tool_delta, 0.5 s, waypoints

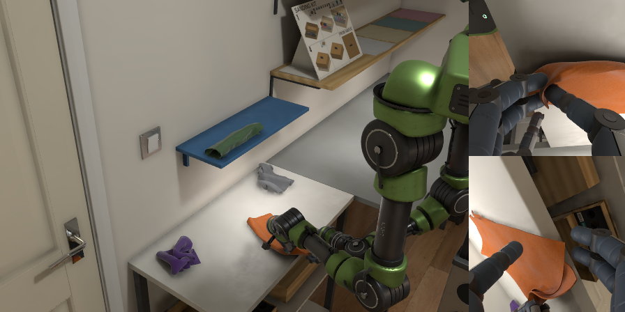R 272 1082 1246, -44 74 52, 31 66 -68, 49, tips 0 -34 146, 12 32 147, -12 33 147. L 188 1051 1217, 27 90 34, -67 -8 74, 0, tips 0 6 143, 12 -8 145, -12 -7 145. Camera 1093, 1 50 87, 100 -1 0

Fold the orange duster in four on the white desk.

R493483497500500500501t500499500i500501500m500500500 L500500500t500494498i500505498m500505498
